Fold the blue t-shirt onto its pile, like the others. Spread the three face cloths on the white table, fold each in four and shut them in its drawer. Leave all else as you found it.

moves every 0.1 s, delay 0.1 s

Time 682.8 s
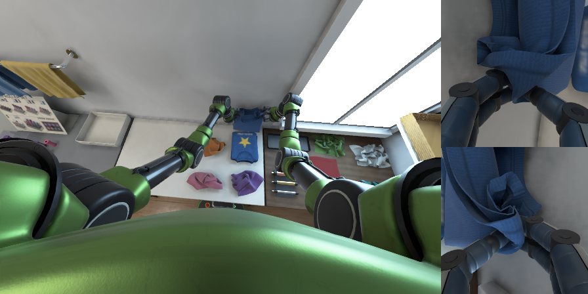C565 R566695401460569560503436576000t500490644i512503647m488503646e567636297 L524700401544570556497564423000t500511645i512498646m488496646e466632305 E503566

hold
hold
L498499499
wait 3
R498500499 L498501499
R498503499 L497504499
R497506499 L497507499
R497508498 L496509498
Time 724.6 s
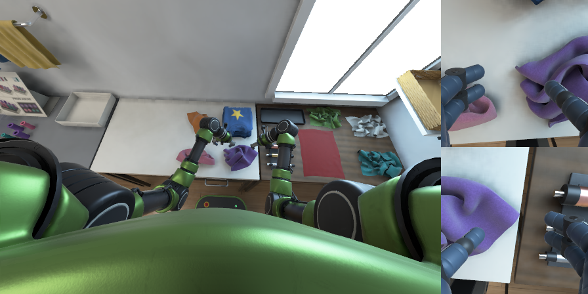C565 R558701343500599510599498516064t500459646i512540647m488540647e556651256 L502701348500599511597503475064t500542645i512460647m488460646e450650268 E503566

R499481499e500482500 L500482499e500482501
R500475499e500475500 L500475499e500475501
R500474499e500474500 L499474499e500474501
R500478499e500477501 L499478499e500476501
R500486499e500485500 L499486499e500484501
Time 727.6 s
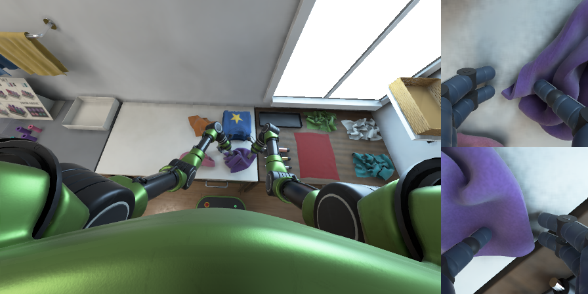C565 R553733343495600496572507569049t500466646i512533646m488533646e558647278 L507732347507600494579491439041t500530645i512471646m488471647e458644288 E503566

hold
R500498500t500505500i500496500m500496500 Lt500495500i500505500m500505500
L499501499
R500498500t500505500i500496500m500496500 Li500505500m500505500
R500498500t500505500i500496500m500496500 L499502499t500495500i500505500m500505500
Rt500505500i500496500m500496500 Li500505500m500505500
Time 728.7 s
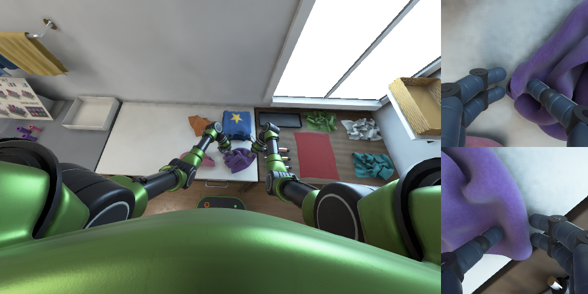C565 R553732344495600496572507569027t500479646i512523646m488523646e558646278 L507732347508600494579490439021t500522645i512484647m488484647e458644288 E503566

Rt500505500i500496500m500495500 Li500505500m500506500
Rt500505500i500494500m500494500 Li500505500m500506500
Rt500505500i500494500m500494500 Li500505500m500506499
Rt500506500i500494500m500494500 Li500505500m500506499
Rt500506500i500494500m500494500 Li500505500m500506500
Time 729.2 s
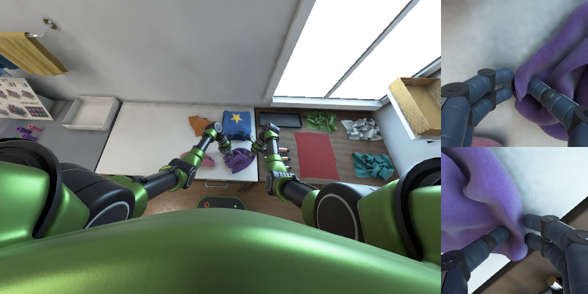C565 R553732344495600496572507569013t500486646i512517647m488516647e558646278 L507733347508600494579490439014t500523645i512491647m488492647e458644288 E503566

Rt500506500i500494500m500494500 Li500505500m500505500
Rt500506499i500494499m500494499 Li500505500m500505500
Rt500507499i500493499m500493499 Li500505500m500505500
Rt500502499i500493499m500492499 Lt500495499i500504498m500505498
Ri500493499 Lt500485495i500510494m500512493
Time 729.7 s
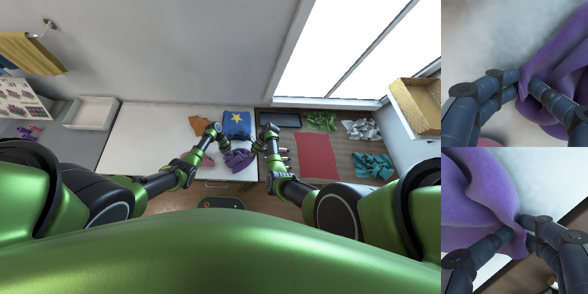C565 R553732344495600496572507569004t500491647i512511648m488512648e558646278 L507733347508600494579490439009t500523645i512497647m488497648e458644288 E503566

Ri500492499m500496499 Lt500476490i500516491m500519489
Ri500492499 Lt500476489i500515491m500519489
Ri500491499 Lt500478490
Rt500508497i500493497m500492497 Lt500479491
R500498499t500518491i500486492m500484493 L500499498501501501500i500513493
R500495499502500499500t500527485i500480488m500478489 L499495498503501501500
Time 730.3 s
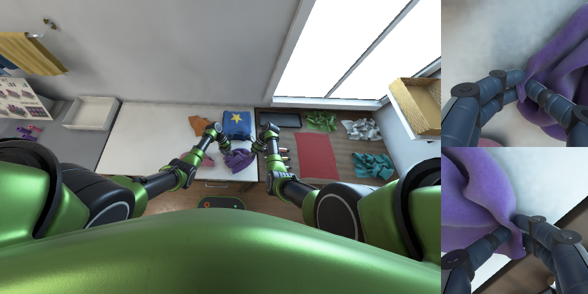C565 R553732344495600496572507569003t500488647i512507648m488509648e558646278 L507733347508600494579491439001t500518643i512502644m488499646e458644288 E503566

R500490499505500499500t500528484i500478488m500477488 L499490498505502502500
R499485499508499498500 L498484497507503502500
R499481499510499498500 L497478498510505503500
R499477499513499497500 L497474498512506504500
R500475499515498497500 L497472499514508504500i500514492
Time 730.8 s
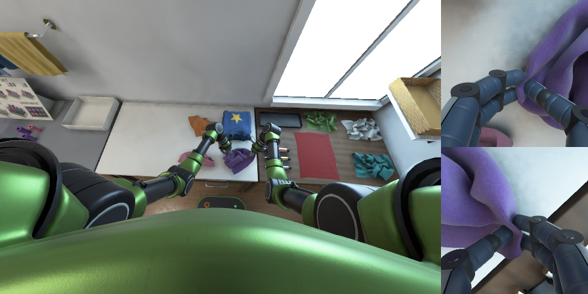C565 R553727344497600506572498570000t500490646i512506647m488507647e557649271 L506726347504600504576500435000t500517643i512501644m488499646e456646281 E503566

R500473500516495497500 L496472499515510503500
R500474501515492497500 L496473500514513502500
R500475501514489498500 L496476501513514501500
R500477501513488499500 L496478501513515501500
R501479502513487499500 L496480501513516501500
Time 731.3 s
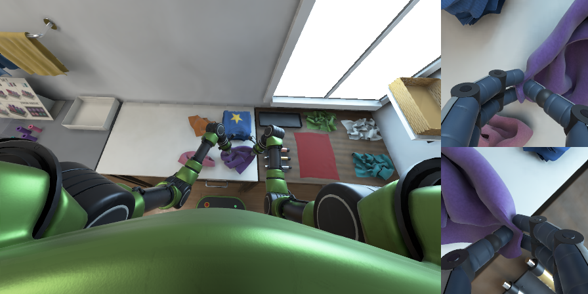C565 R553715345499596529563478574000t500490645i512506647m488507647e555651257 L504714348504597526563518424000t500517643i512501644m488499646e453650271 E503566

R501480501512486499500 L497481501512516500500m500518490
R501480502513486499500 L496482501512516500500
R501481502513486499500 L496482502512516500500
R500480503513486499500 L496482502513516501500
R500480502512486499500m500479489 L496481503513516501500
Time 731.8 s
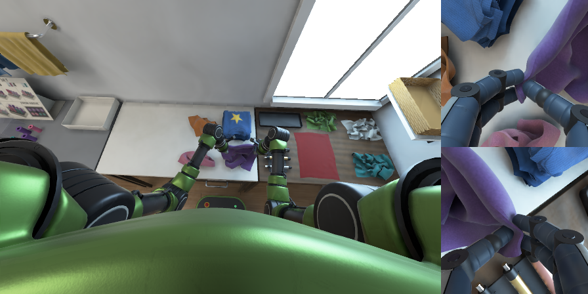C565 R554706347492588547546462580000t500491645i512506647m488507647e554652250 L503706350512590542542534416000t500516643i512501644m488500646e449651264 E503566

R500478503513486498500 L496480502513516501500
R501477503513487497500 L496478503513515502500
R501476503513488495500 L496476503514513503500
R501474503513489494500 L497474503515512504500
R500474503514489494500 L497473503516512505500
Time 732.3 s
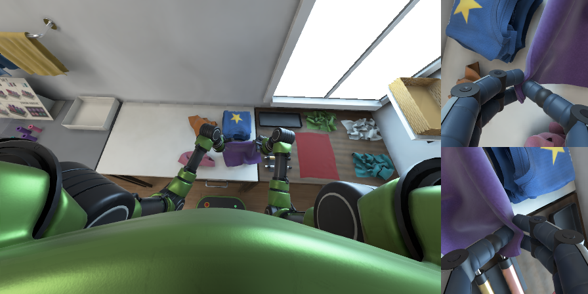C565 R554695349484578561527444578000t500491645i512506647m488507647e553652245 L502696352521580556521553418000t500516643i512501644m488500646e447652259 E503566

R500474504514489494500 L497474503516512505500
R500475504513489494500 L497474504515511505500
R500477503511491495500 L497477503513509504500
R500479503509492495500 L497479503511508504500
R500483502508494496500 L497483502509506503500
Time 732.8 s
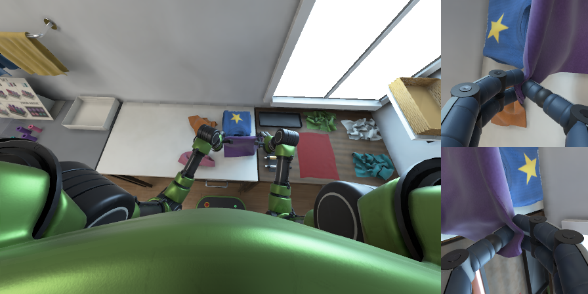C565 R554684351479566572509428569000t500491645i512507647m488507647e552652240 L501684354527567569503571430000t500516643i512501644m488500646e444652254 E503566

R500488502506495497500 L498487501507505502500
R500492501 L499492500
R500496500502499499500 L499496500502501501500i500515492
R500498499
L499499499
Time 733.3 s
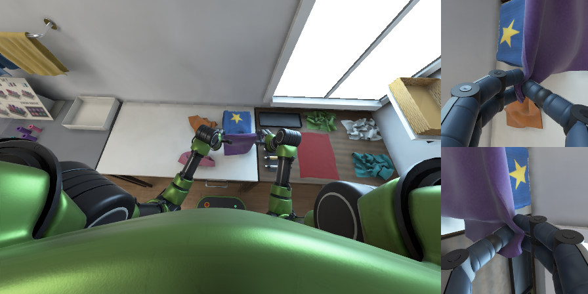C565 R554680352478562575503423564000t500491645i512507647m488507647e552652239 L500680355529562573498576435000t500516643i512501645m488500646e443652253 E503566

Lm500518490
hold
hold
R500496499 L500497499
R500490499e500491502 L500490499t500481491e500491500
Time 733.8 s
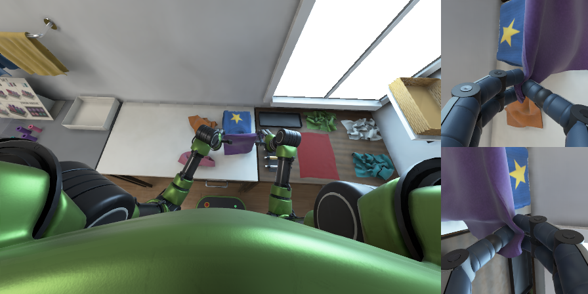C565 R554680352478562575503423564000t500491645i512507647m488507647e552652239 L500680355529562573498576435000t500516643i512501645m488500646e443652252 E503566

R500481499e500482502 L500481499e500482500
R500473499e500476502 L499473499e500475500
R500471499e500475502 L499471499e500475501
R500471499e500476502 L499471499e500475501
R500474499e500476501 L499474499e500476500
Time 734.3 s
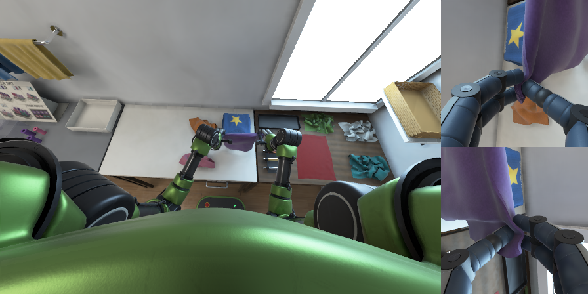C565 R554678352478562575503423564000t500491645i512507647m488507647e552653239 L500678355529562573498576436000t500516643i512501645m488500646e443653253 E503566

R500475499e500476501 L499475499e500476500
R500475499e500476501 L499476499e500476500
R500478499e500476500 L499479499e499476499
R500486499e500479499 L499486499e499479498
hold
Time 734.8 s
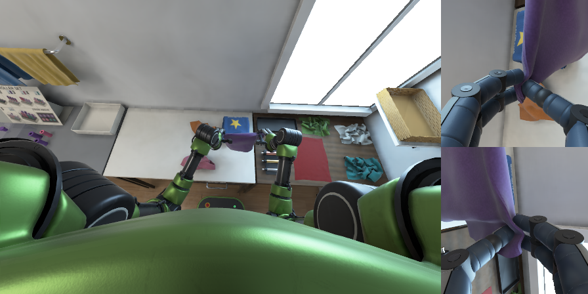C565 R554678352478562575503423564000t500491645i512507647m488507647e552653239 L500679355529562573498576435000t500516643i512501645m488500646e443653253 E503566

hold
hold
hold
hold
hold
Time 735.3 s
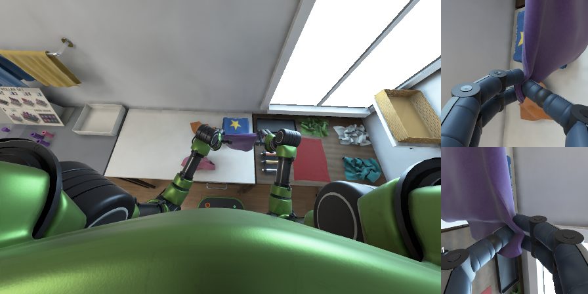C565 R554680352478562575503423564000t500491645i512507648m488507647e552652239 L500680355529562573498576435000t500516643i512501645m488500646e443652252 E503566

hold
hold
hold
hold
hold
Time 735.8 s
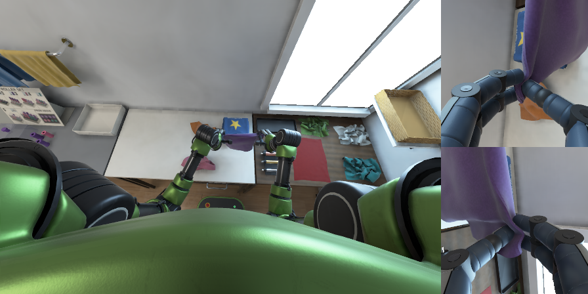C565 R554680352478562575503423564000t500491645i512507648m488507647e552652239 L500680355529562573498576435000t500516643i512501645m488500646e443652253 E503566

hold
hold
hold
hold
hold
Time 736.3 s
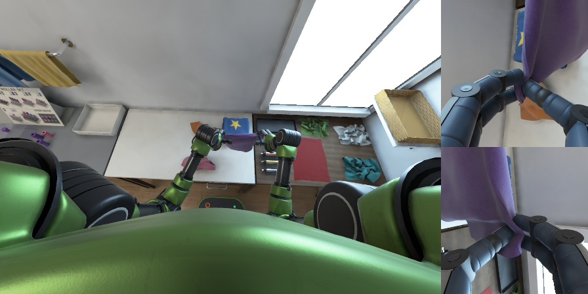C565 R554680352478562575503423564000t500491645i512507648m488507647e552652239 L500680355529562573498576435000t500516643i512501645m488500646e443652252 E503566

hold
B500504500
B500512500
B500522500
B499532501
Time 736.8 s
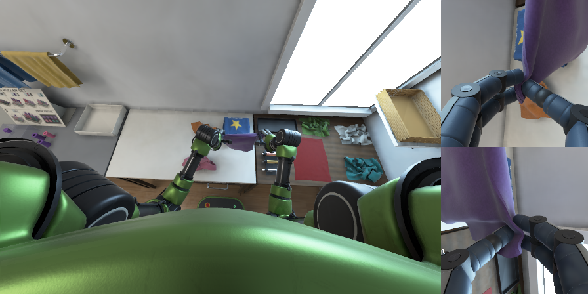C565 R553680352477562575503423564000t500491645i512507648m488507647e551651239 L499680355529562573497576436000t500516643i512501645m488500646e442652253 E503566

B499540501
B500547501
B500553501
B499558501
B499562500
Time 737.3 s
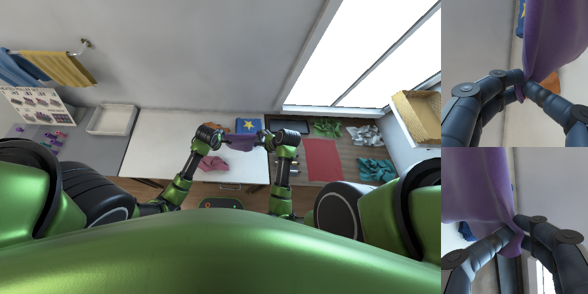C565 R554680352478562575503423564000t500491645i512507648m488507647e555652239 L500680355529562573498576435000t500516643i512501645m488500646e446652252 E503566

L500499498 B499564500
B499565501
B499564501
B500562501
B500559501
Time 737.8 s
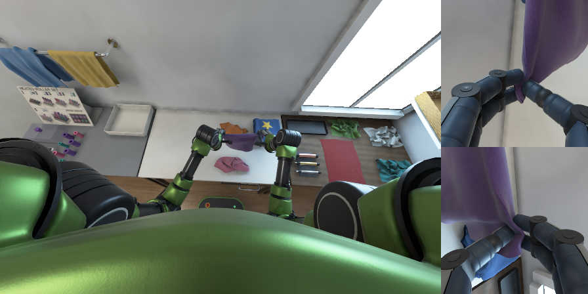C565 R554680352478562575503423564000t500491645i512507647m488507647e556652239 L501680355529562573498576435000t500516643i512501645m488500646e447652252 E503566

B499554501
B499548501
B500541501
L502499498 B500533500
B499523500
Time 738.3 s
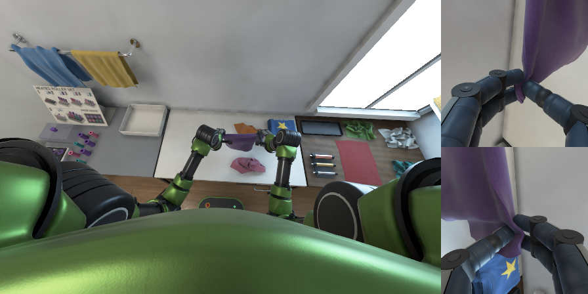C565 R555680352478562575503423564000t500491645i512507647m488507647e555652239 L501680355529562573498576435000t500516643i512501645m488500646e447652252 E503566

B500514500
B500506500
B499508500
B497517500
B496529500
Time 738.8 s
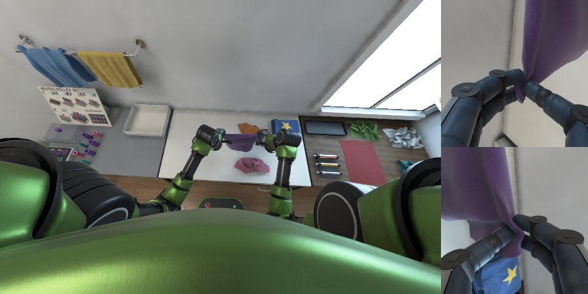C565 R553680352478562575503423564000t500491645i512507648m488507647e551651239 L500680355529562573497576435000t500516643i512501645m488500646e442652252 E503566

B495540501
B494549501
B493555501
B492559500
B492561500
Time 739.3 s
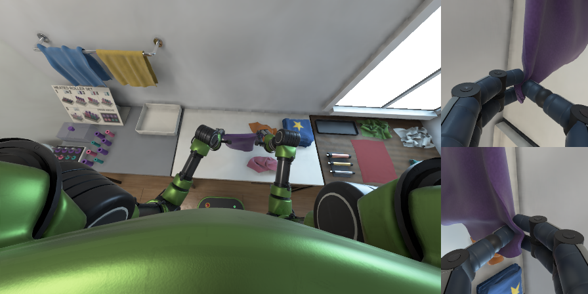C565 R554680352478562575503423564000t500491645i512507648m488507647e556651239 L500680355529562573498576435000t500516643i512501645m488500646e447652252 E503566

B492559501
B493555501
B494550500
B495543500
B495534501
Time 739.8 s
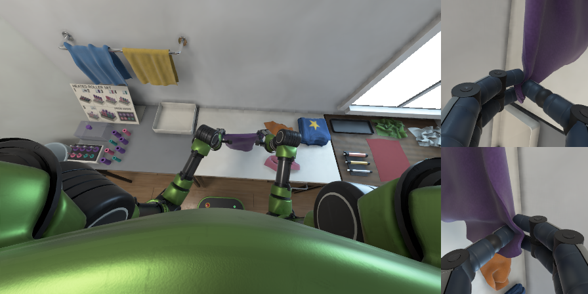C565 R554680353478562575503423564000t500491645i512507648m488507647e556652239 L501680355529562573498576435000t500516643i512501645m488500646e447652253 E503566

B497523501
R505500498 B499511500
hold
hold
hold
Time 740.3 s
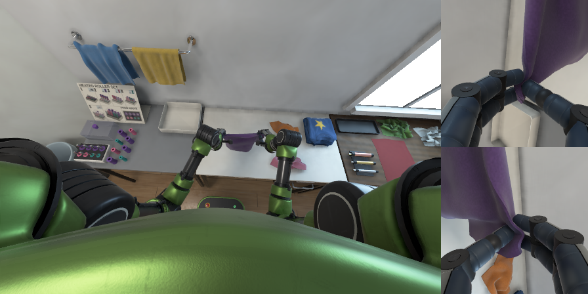C565 R555680352478562575503423564000t500491645i512507647m488507647e553652239 L501680355529562573498576435000t500516643i512501645m488500646e444652253 E503566

hold
hold
hold
R498499499
hold
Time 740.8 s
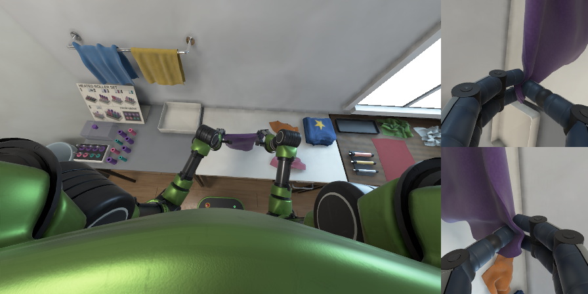C565 R554680352478562575503423564000t500491645i512507647m488507647e553651239 L500680355529562573498576435000t500516643i512501645m488500646e444652253 E503566

hold
hold
hold
hold
hold
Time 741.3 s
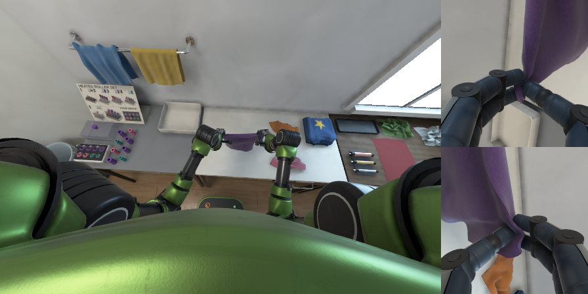C565 R554680352478562575503423564000t500491645i512507647m488507647e552652239 L500680355529562573498576435000t500516643i512501645m488500646e443652252 E503566

hold
hold
hold
hold
hold
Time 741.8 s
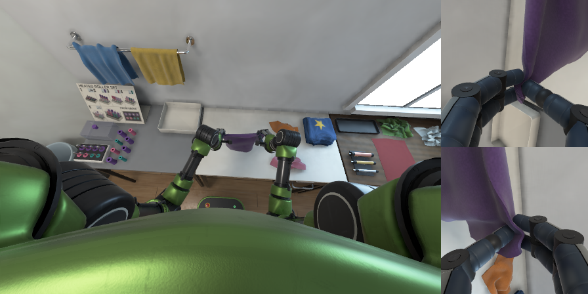C565 R554680352478562575503423564000t500491645i512507647m488507647e552652239 L500680355529562573498576435000t500516643i512501645m488500646e443652252 E503566

hold
hold
hold
hold
hold
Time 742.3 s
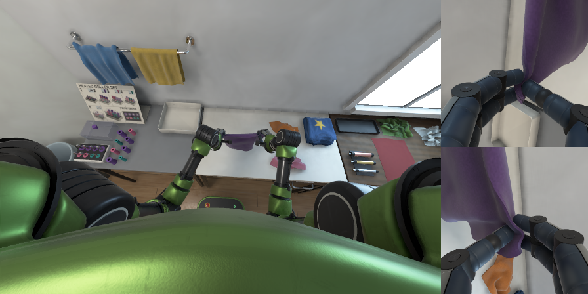C565 R554680352478562575503423564000t500491645i512507647m488507647e552652239 L500680355529562573498576435000t500516643i512501645m488500646e443652252 E503566

R498499501 L498499501
R496499504 L496499504
R493499507 L493499508
R491499510 L490500510
R489499513 L488500512
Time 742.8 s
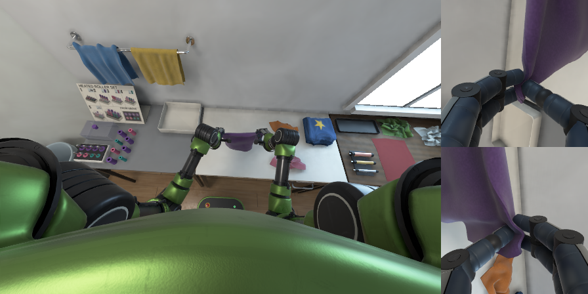C565 R552680354478562575503423564000t500491645i512507647m488507647e552652240 L499680357529562573498576435000t500516643i512501645m488500646e444652253 E503566

R487499515 L486500514
R485499517 L484499518
R483499519 L482499520
R480499522 L480499522501501500500
R478499524 L477500524
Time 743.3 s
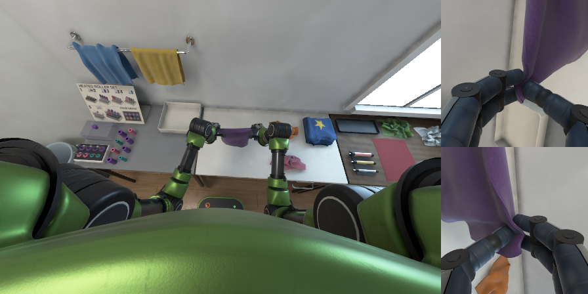C565 R546680362478562575503423564000t500491645i512507647m488507647e554652247 L492680365529562573498576435000t500516643i512501645m488500646e445652257 E503566

R475499526 L475499526
R474499528500501500500 L473500528
R472499529 L471499529
R470500531499500500500 L470501530499500500500
R467503532 L467503532
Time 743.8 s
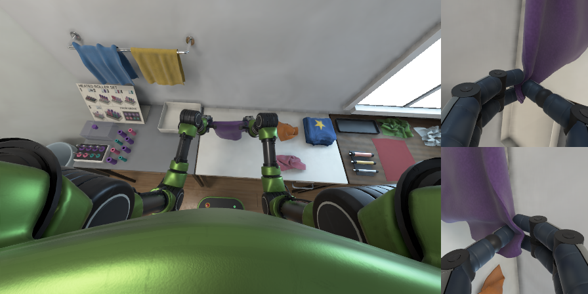C565 R534680375479562575504423564000t500491645i512507647m488507647e553651259 L480680378530562573497577436000t500516643i512501645m488500646e446651265 E503566

R466506533498500500500 L466505533498500501500
R469509529498500500500 L468508529498500501500
R475512523498500500500 L474512523498500501500
R485518512498500500500 L484518513498500500500
R493525503498500500500 L492525504498500500500
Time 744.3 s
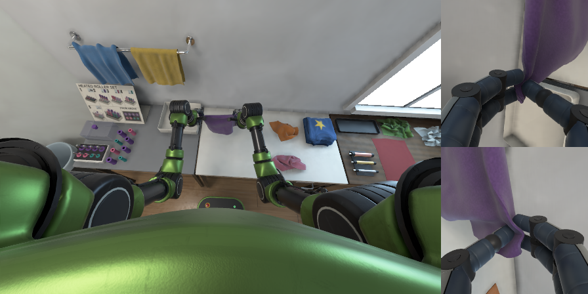C565 R521684388479564573503425567000t500491645i512507647m488506647e549648273 L467684391530564571497575433000t500516643i512501645m488500646e446648277 E503566

R499533497497500500500 L498532497498500501500
R501539493 L500538493498500501500
R501539488 L500538489
R500536483 L499535484
R500532477501500500500 L498531477501500500500
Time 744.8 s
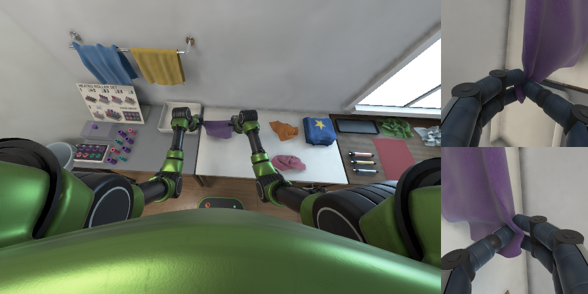C565 R519700387479567571504428569000t500491645i512507647m488506647e548648274 L466700390530566569497573431000t500516643i512501645m488500646e445648277 E503566

R499530471 L498530471
R499528467502500500500 L498528467502500500500
R499527465502499500500 L498527465
R499527465502500500500 L499527465502500500500
R499527467503500500500 L499527467503500500500
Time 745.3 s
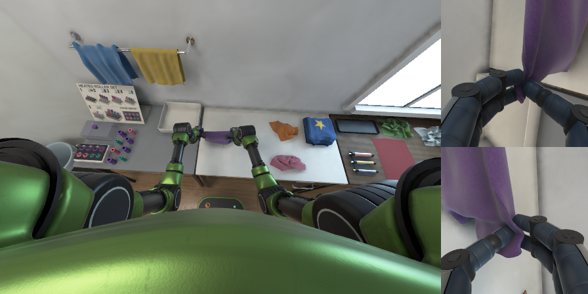C565 R519714374478565573503426567000t500491645i512507647m488506647e550650263 L465714377530565570497574433000t500516643i512501645m488500646e444651266 E503566

R499527468503500500500 L498528468503500500500
R499527468504500500500 L498527468504500500500
R499527468504500499500 L498527468504500500500
R499526467504500499500 L498526467504500500500
R499525467504499500500 L498525466504500500500
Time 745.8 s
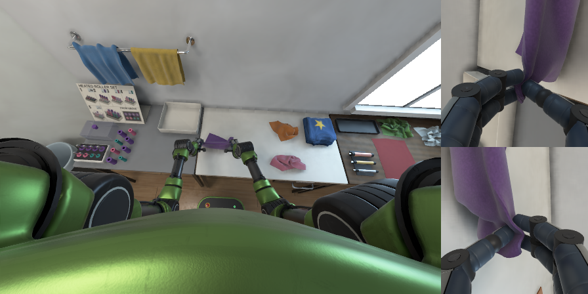C565 R518726360479561576503423563000t500491645i512507647m488506647e553652250 L464727363530561573497577437000t500516643i512501645m488500646e443652252 E503566

R499524466504500500500 L498524466504500500500
R499524466505500500500 L498524466505500500500
R499523465505500500500 L498523466505500500500
R499521466506500500500 L498521466506500500500
R499519467506499499500 L498519467506500500500
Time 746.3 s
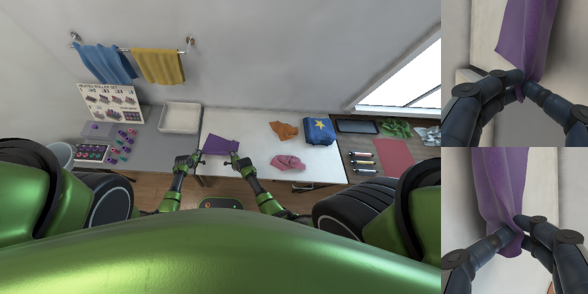C565 R517737345479556580503418558000t500491645i512507648m488507647e557652240 L464738348530556577498582442000t500516643i512501645m488500646e443651240 E503566

R499516470506499499500 L499516469506500500500
R499514472505500500500 L499514472505500500500
R499512475505500500500 L499512475505500500500
R499511478504500500500 L498510478504500500500
R499509481504500500500 L498508481504501500500
